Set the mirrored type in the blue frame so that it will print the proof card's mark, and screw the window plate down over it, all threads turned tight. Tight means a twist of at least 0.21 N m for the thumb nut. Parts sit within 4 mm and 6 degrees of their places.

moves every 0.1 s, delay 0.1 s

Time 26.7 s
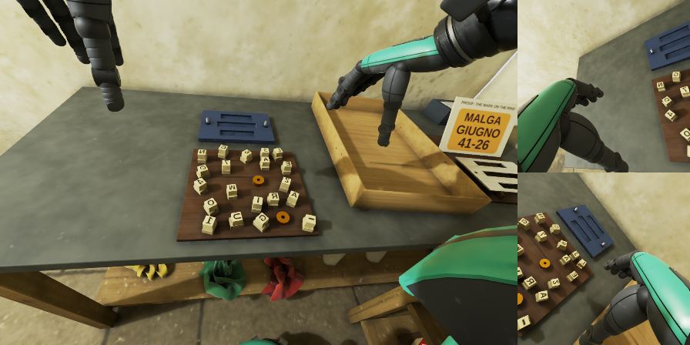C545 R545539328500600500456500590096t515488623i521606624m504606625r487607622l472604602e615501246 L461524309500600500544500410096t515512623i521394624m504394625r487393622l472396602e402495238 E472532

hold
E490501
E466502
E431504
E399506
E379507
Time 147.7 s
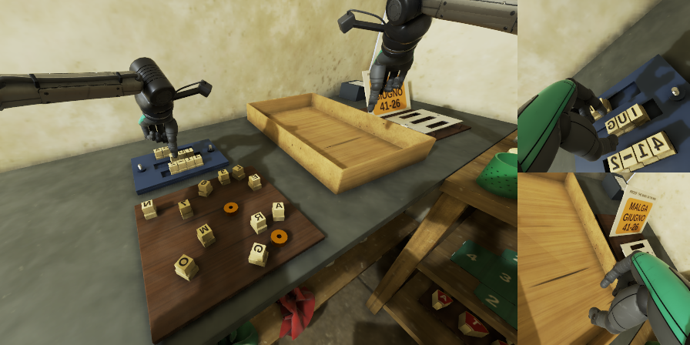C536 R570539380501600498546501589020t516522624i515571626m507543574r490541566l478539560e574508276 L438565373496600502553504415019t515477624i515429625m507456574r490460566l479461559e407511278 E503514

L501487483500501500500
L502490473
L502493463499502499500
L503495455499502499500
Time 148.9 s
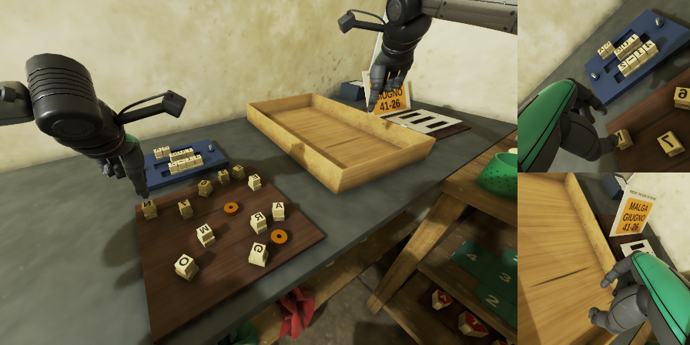C536 R570539380501600498546501589020t516522624i515571626m507543574r490541566l478539560e574508276 L440561326499600501547501412019t515477624i515429625m507456574r490460566l479461559e382511254 E503514

L500506491e496509498
Le499502499
hold
hold
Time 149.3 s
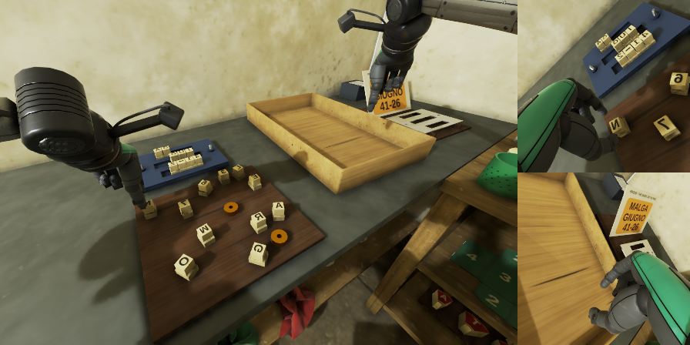C536 R570539380501600498546501589020t516522624i515571626m507543574r490541566l478539560e574508276 L440563323499600500546501411019t515477624i515429625m507456574r490460566l479461559e380514253 E503514

hold
L501505501500501499500
L501510503500502499500
L501514502
L500513501
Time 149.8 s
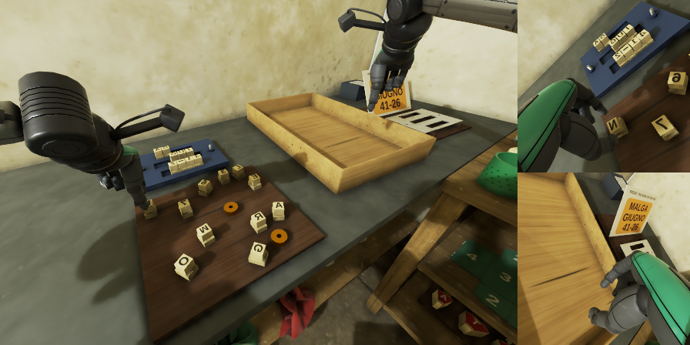C536 R570539380501600498546501589020t516522624i515571626m507543574r490541566l478539560e574508276 L441565324500600500545500411019t515477624i515429625m507456574r490460566l479461559e380515253 E503514

L500511500
L500507500
hold
L500501499
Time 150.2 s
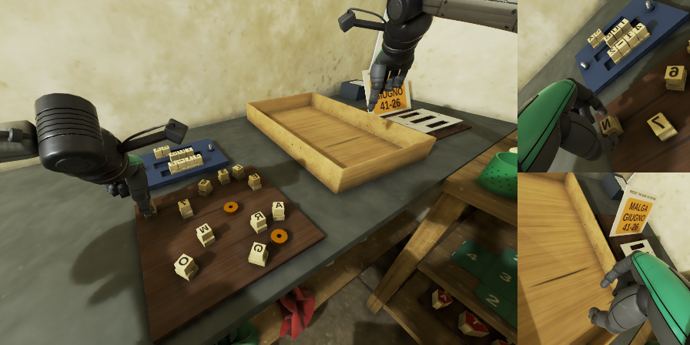C536 R570539380501600498546501589020t516522624i515571626m507543574r490541566l478539560e574508276 L441570324500600500545500410019t515477624i515429625m507456574r490460566l479461559e380517254 E503514

hold
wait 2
Lt500496500i500505500
hold
Li500505500
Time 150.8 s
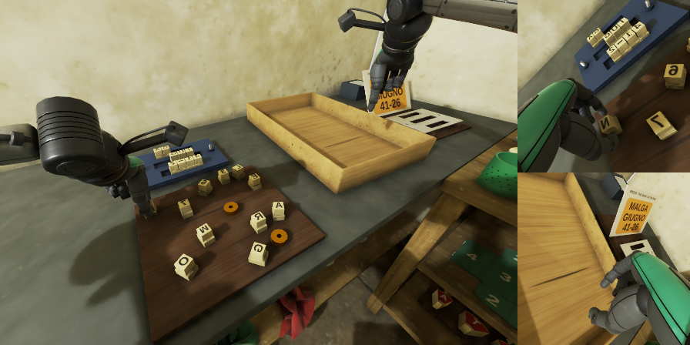C536 R570539380501600498546501589020t516522624i515571626m507543574r490541566l478539560e574508276 L441570324500600500545500410018t515476624i515429626m507456574r490460566l479461559e380517253 E503514

Lt500497500i500506500
Lt499497500i500505500
Lt500497500i501506500
Lt500497500i501506500
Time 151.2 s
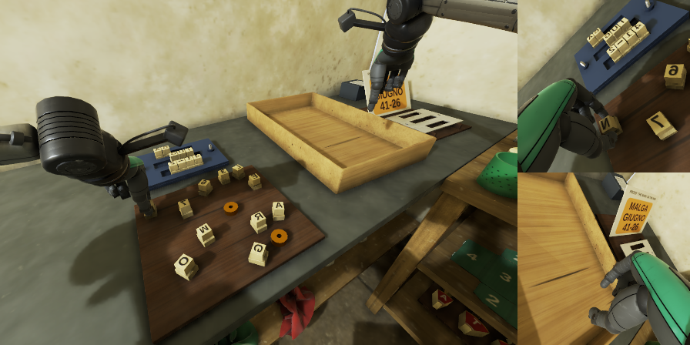C536 R570539380501600498546501589020t516522624i515571626m507543574r490541566l478539560e574508276 L441570324500600500545500410010t515472624i515437626m507456574r490460566l479461559e380517253 E503514

Lt500501500i500502500
Lt501493498i501508497m500500499l500500499
Lt501485496i502514495m500500497r500500497l500500497
Lt502479493i503518492
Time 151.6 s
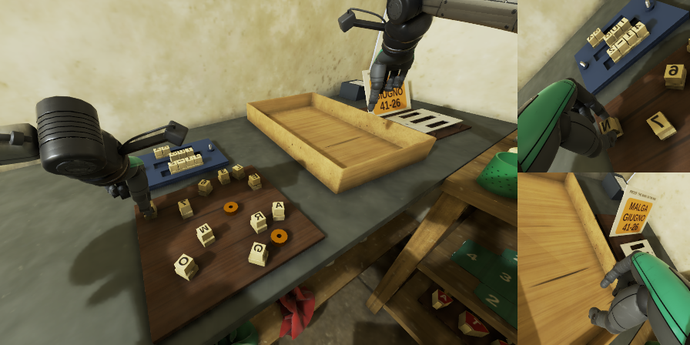C536 R570539380501600498546501589020t516522624i515571626m507543574r490541566l478539560e574508276 L441570324500600500545500410009t515472624i516440626m507456574r490460566l479461559e380517253 E503514

Li503517493m500500497
L500494500t502480494i503519493m500500497r500500497l501500498
L500485500m500500497l501499498
L500478500m500500497r500500497l501499498
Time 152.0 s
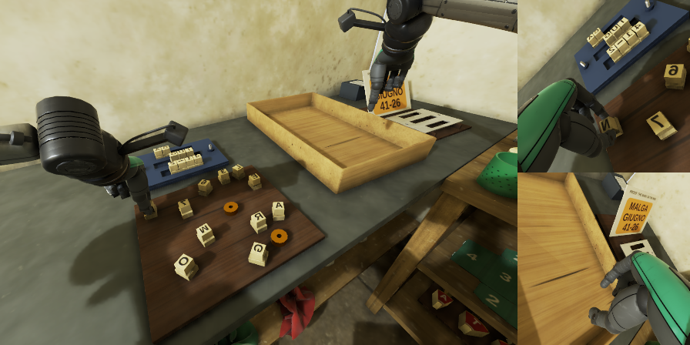C536 R570539380501600498546501589020t516522624i515571626m507543574r490541566l478539560e574508276 L441569324500600500545500411006t515470624i516440625m507456570r491460562l479460556e380517253 E503514

L501476500m500500497r500500497l500500498
L499479504e503491500
L498484512499499500500m500500497r499499497l500500498e504490503
L496490522e507492508
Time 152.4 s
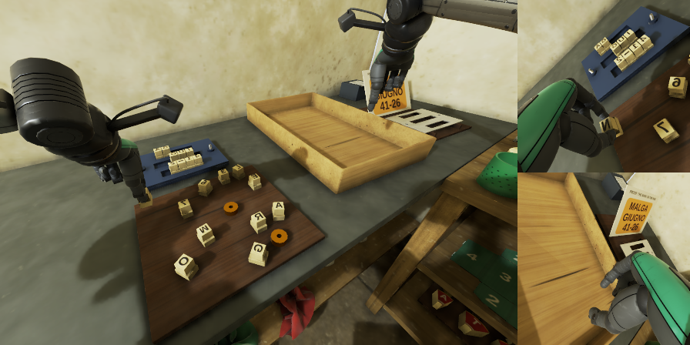C536 R570539380501600498546501589020t516522624i515571626m507543574r490541566l478539560e574508276 L441561324500600500545500410006t515470624i516440625m507456567r491460559l479460554e380514253 E503514

L494493532500498500500m500500497l500499498e511493513
L491497542
L490498551500498500500
L489499556500497500500m500499499r500498499l500499499
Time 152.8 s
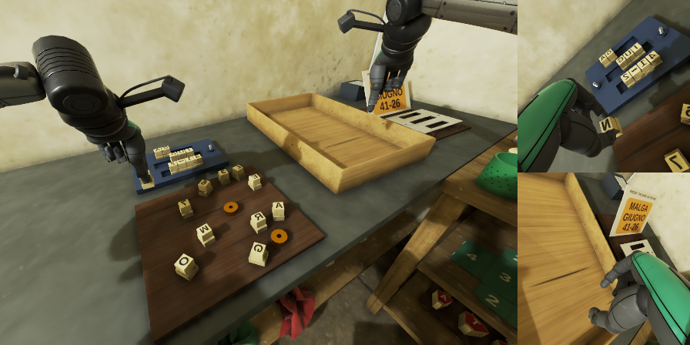C536 R570539380501600498546501589020t516522624i515571626m507543574r490541566l478539560e574508276 L438558337500600499547499412006t515470624i516440625m507456564r490459557l479459552e384511258 E503514

L489500556501497500500e525498527
L490502551502497500500e525499525
L492504544e522502521
L494507533501498500500e518505517
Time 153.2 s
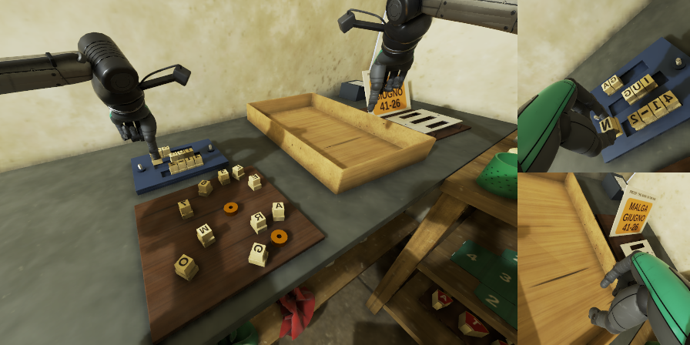C536 R570539380501600499546501589020t516522624i515571626m507543574r490541566l478539560e574508276 L434558359500600499550499413007t515470624i516440625m507455563r490458556l478458551e394511269 E503514

L495510523e514504513
L497509513
hold
hold
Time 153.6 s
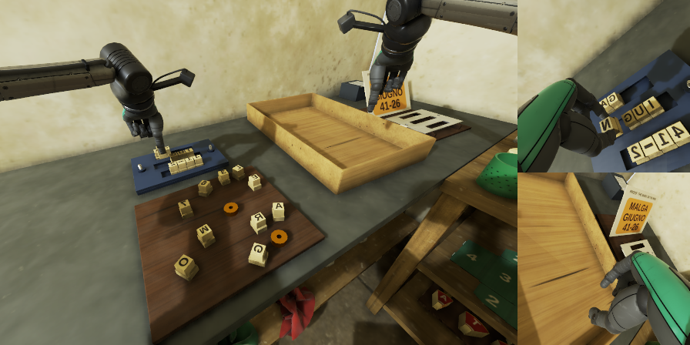C536 R570540380501600498546501589020t516522624i515571626m507543574r490541566l478539560e574508276 L433562369501600499551499414007t515470624i516440625m507455563r490457556l478458551e400512274 E503514

hold
hold
L499500502501499502500
L499500503502499503500
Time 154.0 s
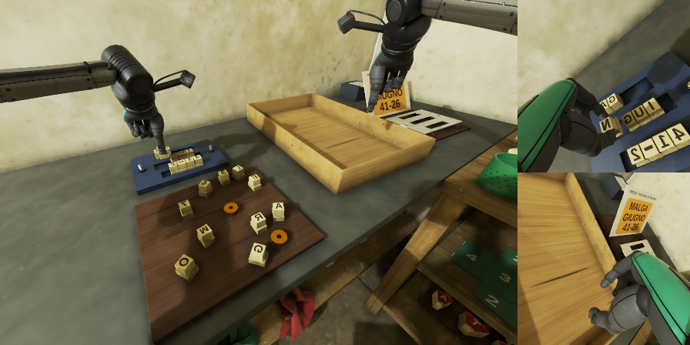C536 R570540380501600498546501589020t516522624i515571626m507543574r490541566l478539560e574508276 L433562370500600500551499414007t515470624i516440625m507455563r490457556l478458551e400512274 E503514

L499501502
L499503500
L500508499
L500512500
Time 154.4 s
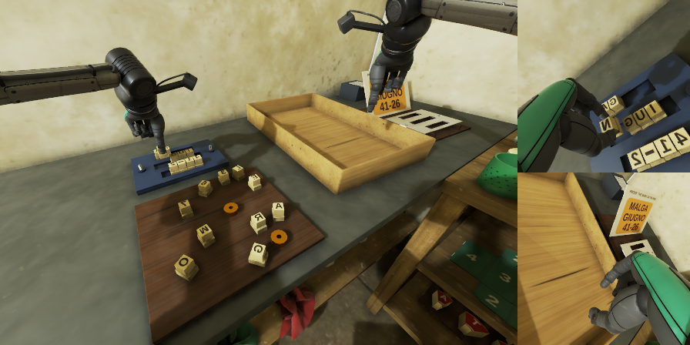C536 R570540380501600498546501589020t516522624i515571626m507543574r490541566l478539560e574508276 L432562371498600501552502415007t515470624i516440625m507455563r490457556l478458551e401513275 E503514

L500513500
L500511500
L500509500
L500507500
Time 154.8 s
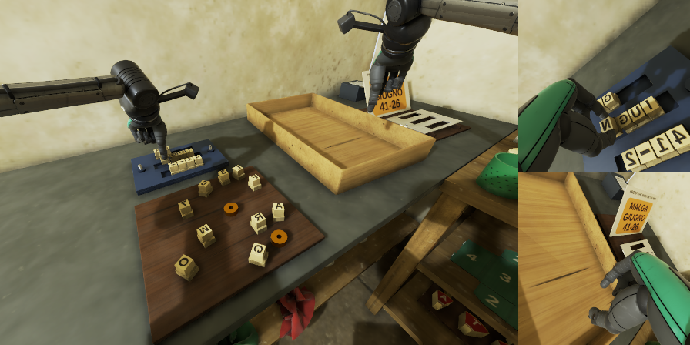C536 R570540380501600498546501589020t516522624i515571626m507543574r490541566l478539560e574508276 L432567371498600501552502415007t515470624i516440625m507455563r490457556l478458551e401515275 E503514

L501505500
L502504500
L502503501
L501501501
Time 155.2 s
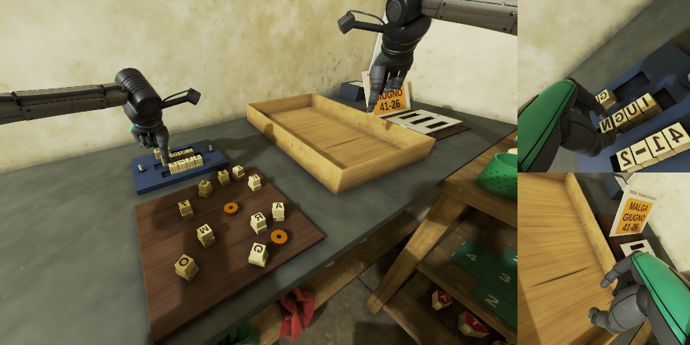C536 R570540380501600498546501589020t516522624i515571626m507543574r490541566l478539560e574508276 L432570371498600501552502415007t515470624i516441625m507455563r490457556l478458551e401516276 E503514

hold
hold
hold
Lt502490497i502510497
Lt500499500i500500501
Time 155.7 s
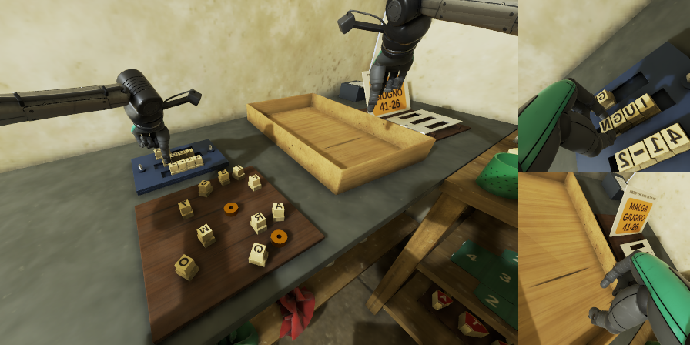C536 R570540380501600498546501589020t516522624i515571626m507543574r490541566l478539560e574508276 L433570371498600501552502415007t515470624i516441625m507455563r490457556l478458551e401516276 E503514

Lt500501500i500499500
Lt500502500i500499500
Lt500502500i500499499
Lt500503500i499498500
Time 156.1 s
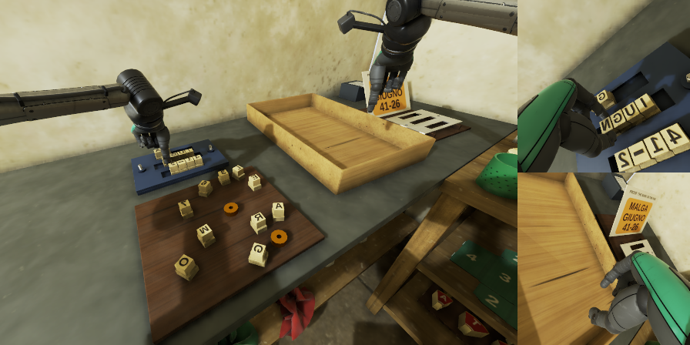C536 R570540380501600498546501589020t516522624i515571626m507543574r490541566l478539560e574508276 L433570371498600501552502415010t515472624i515438626m507455563r490457556l478458551e401516276 E503514

Lt500507500i499490499m500502503r500500503l500501503
Lm500501504r500501504
Lt500503500i500493500m499501508r500502507l501502506
Lm499501507l500501503
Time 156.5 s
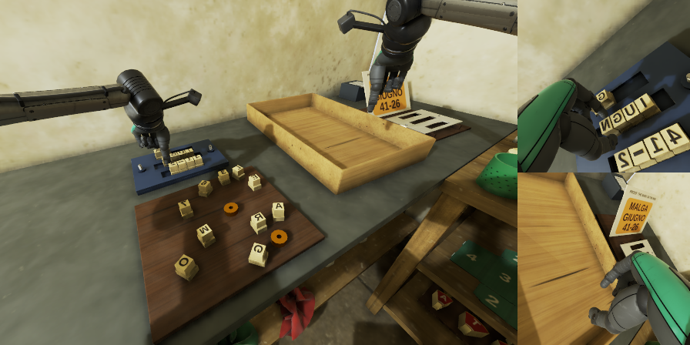C536 R570540380501600498546501589020t516522624i515571626m507543574r490541566l478539560e574508276 L433570371498600501552502415018t515477624i515431625m507456565r490458558l478459553e401516276 E503514

Lm499500506r500500504l500500503
L500499499i500501500m500501503r500500502l500500502
L500497499m500500502r500500502
L500495499m500500502
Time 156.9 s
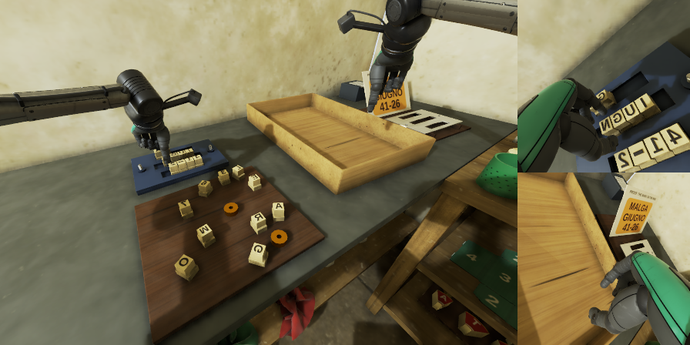C536 R570540380501600498546501589020t516522624i515571626m507543574r490541566l478539560e574508276 L433570371498600501552502415020t515478624i515428626m506457572r490459564l478460557e401516276 E503514

L500490500r500500502l501500501
L500484500
L502481498500501500500
L506482494500504500500l500501501
